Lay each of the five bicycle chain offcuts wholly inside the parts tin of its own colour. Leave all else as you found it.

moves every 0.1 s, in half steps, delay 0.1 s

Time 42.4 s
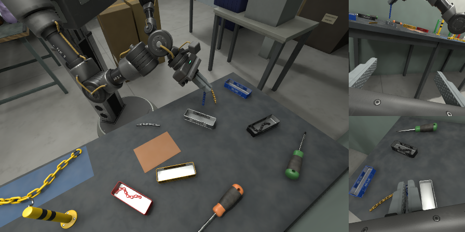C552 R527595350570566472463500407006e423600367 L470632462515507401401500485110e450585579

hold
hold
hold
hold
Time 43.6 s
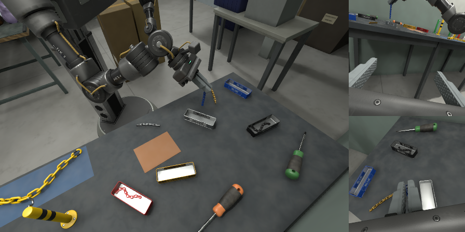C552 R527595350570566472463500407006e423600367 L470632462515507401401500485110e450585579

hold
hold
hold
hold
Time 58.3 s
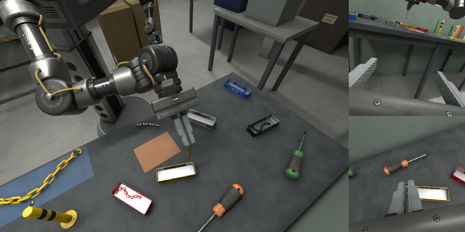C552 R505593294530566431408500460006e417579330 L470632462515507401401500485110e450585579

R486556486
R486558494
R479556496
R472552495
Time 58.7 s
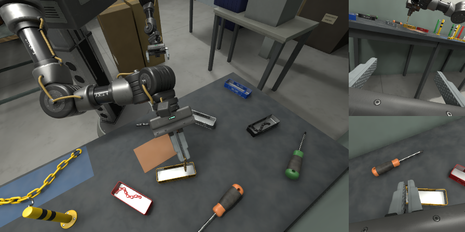C552 R502604291529566430408500462006e413585334 L470632462515507401401500485110e450585579

R463550492
R462546490
R462542490
R466534492
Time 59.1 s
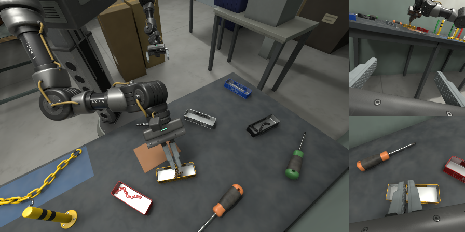C552 R494614289529565430408500462006e405590337 L470632462515507401401500485110e450585579

R474524495
R484514496
R493508499
hold
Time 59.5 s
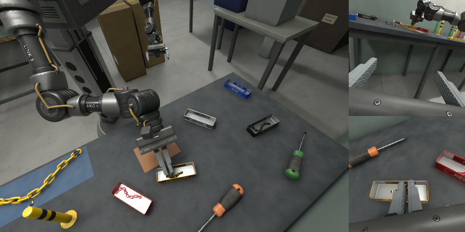C552 R490619287529565430408500462006e401592338 L470632462515507401401500485110e450585579

hold
hold
R500500500500500500518
hold
hold
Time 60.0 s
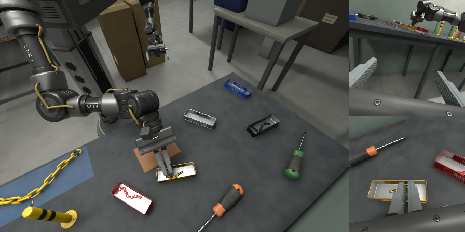C552 R490619288529565430408500462009e401592338 L470632462515507401401500485110e450585579

hold
hold
hold
R494488511500498500512
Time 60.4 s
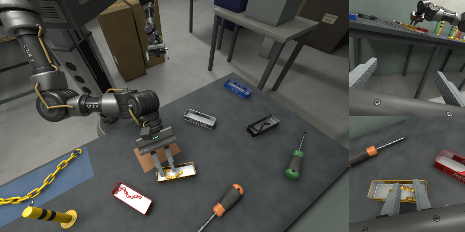C552 R490619288529565430408500462024e401592338 L470632462515507401401500485110e450585579

R492476526500496500500
R485468547500490500500
R481468565501484501500
R475474582503476503500
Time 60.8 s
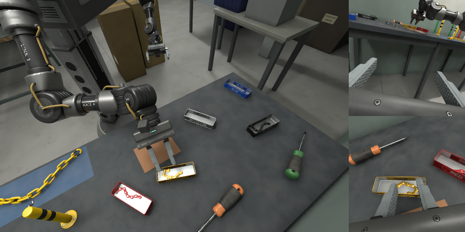C552 R488614294533565432410500457036e395589333 L470632462515507401401500485110e450585579

R474482589504470504500
R472490594504466504500
R473492596506466503500
R473496599506466503500
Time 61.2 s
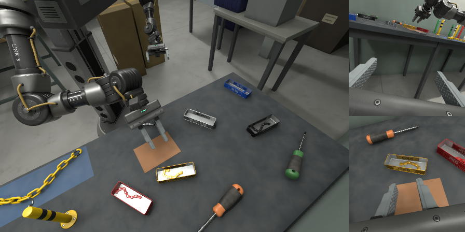C552 R482611312544568441421500439036e385591333 L470632462515507401401500485110e450585579

R473502596504468504500
R475512591503476503500
R477522584501482501500
R479524564501490501500
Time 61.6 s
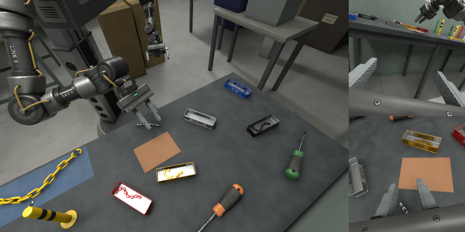C552 R477612331553570453434500425036e378586329 L470632462515507401401500485110e450585579

R485522547501494501500
R490514527
hold
hold
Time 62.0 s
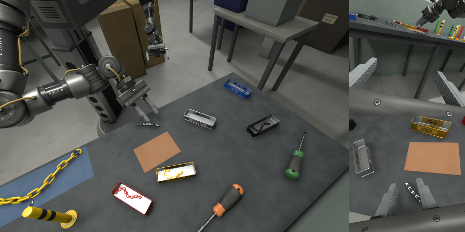C552 R474615339555570455437499423036e381577320 L470632462515507401401500485110e450585579

hold
hold
R510512496497486494500e465524522
R520524489494474489500e432542543
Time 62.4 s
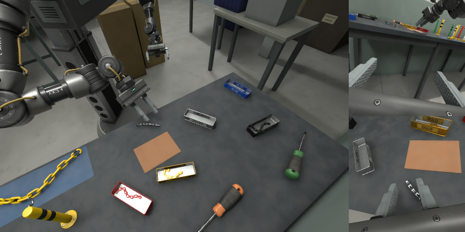C552 R474616339555571455437500423036e381577320 L470632462515507401401500485110e450585579

R518534484491468486500e430526532
R517532483491468486500e453496505
R514534489493478490500
R508534494497488494500
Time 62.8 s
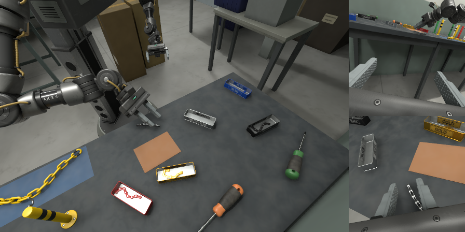C552 R478622337570563465455500411036e369582325 L470632462515507401401500485110e450585579

R501522499
hold
hold
hold
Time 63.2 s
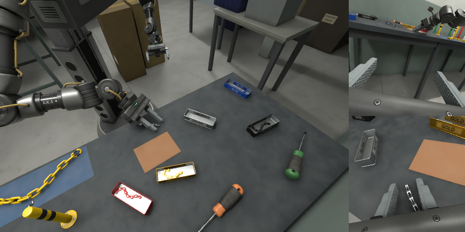C552 R478626336572561467458501409036e368582326 L470632462515507401401500485110e450585579

hold
R500500500500500500464
hold
hold
hold
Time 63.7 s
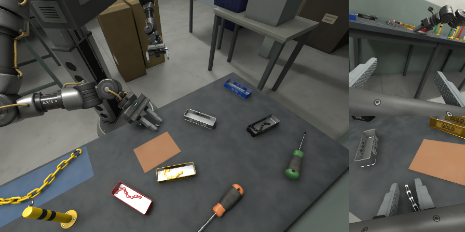C552 R478626336572562467458501409016e368582326 L470632462515507401401500485110e450585579

hold
hold
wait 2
R500484500
R501466501
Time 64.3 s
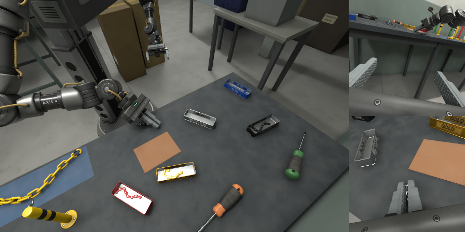C552 R478626336572562467458501409006e368582326 L470632462515507401401500485110e450585579

R504444499501500501500
R508432497501500504500
R510434496503498506500e549422439
R511442494504498507500e567410434
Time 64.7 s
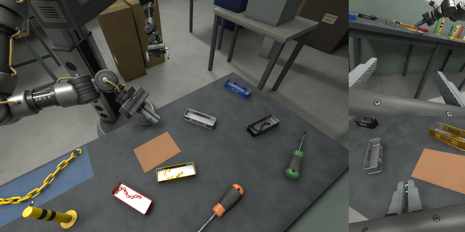C552 R480614336571563467458500409006e373572317 L470632462515507401401500485110e450585579

R510448490506500508500e583410441
R508448486504500510500e592422458
R508448483503500511500e590440474
R508452480503502511500e579452485
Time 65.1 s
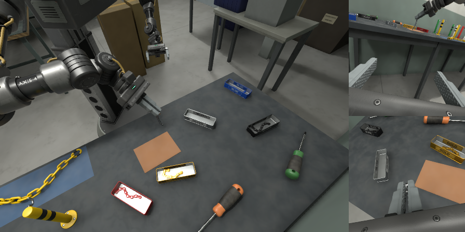C552 R482604335569566470459501409006e385559309 L470632462515507401401500484110e450585579

R508458483504502510500e564452490
R506470489e541462493
R503488494501502504500e521482496
R500498500
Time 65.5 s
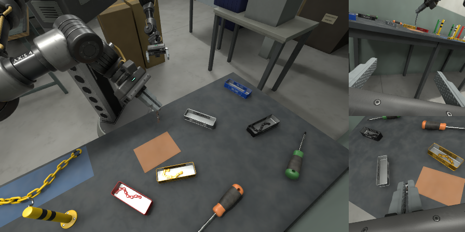C552 R483595332565570471458501409006e398550306 L470632462515507401401500485110e450585579

hold
hold
hold
hold
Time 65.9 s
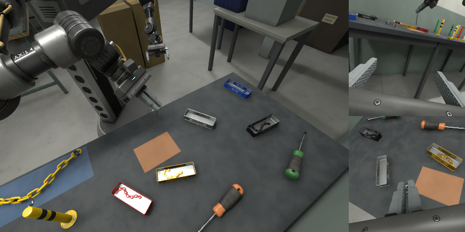C552 R483595332564571470458500409006e399550307 L470632462515507401401500485110e450585579

hold
hold
hold
hold
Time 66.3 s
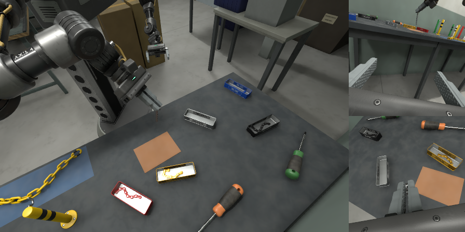C552 R484595332564571470458500409006e399550307 L470632462515507401401500485110e450585579

hold
hold
hold
hold
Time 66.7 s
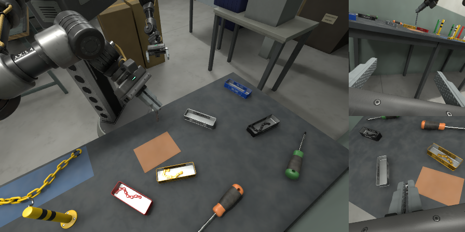C552 R484595332564571470458500409006e399550307 L470632462515507401401500485110e450585579

hold
hold
hold
hold
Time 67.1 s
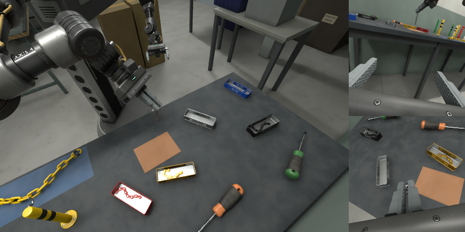C552 R484595332564571470458500409006e399550307 L470632462515507401401500485110e450585579

hold
hold
hold
hold
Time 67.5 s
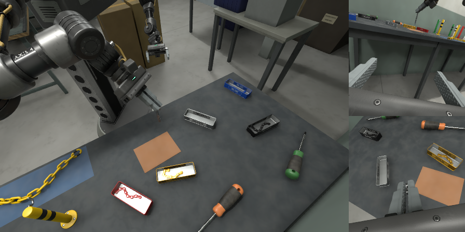C552 R484595332564571470458500409006e399550307 L470632462515507401401500485110e450585579

hold
R510496504499496499500
R520494508499490499500e499496499
R538490518500482497500e500498500
